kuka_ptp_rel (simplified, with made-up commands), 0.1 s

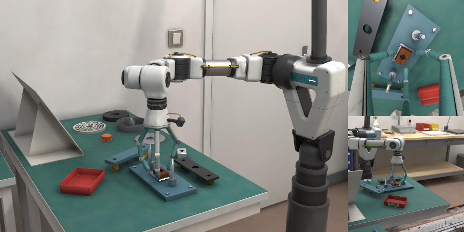R joints 101 24 -87 64 -89 95 -136, 677 -76 46, 0 0 -100, 100 -7 0, 63, tips 0 -38 199, 33 19 199, -32 19 199. Torso joints 253. Camera 1344 970 607, -55 -78 -30, -82 57 -1

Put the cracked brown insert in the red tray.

PTP_REL {A1 -0.01, A2 -0.03, A3 0.00, A4 -0.05, A5 -0.01, A6 0.00, A7 -0.02}
GRIP(45.7)
SET_thumb({thumb_x 0.0, thumb_y -13.5, thumb_z 2.7})
SET_index({index_x 17.4, index_y 10.2, index_z 3.7})
SET_middle({middle_x -18.0, middle_y 10.2, middle_z 4.6})
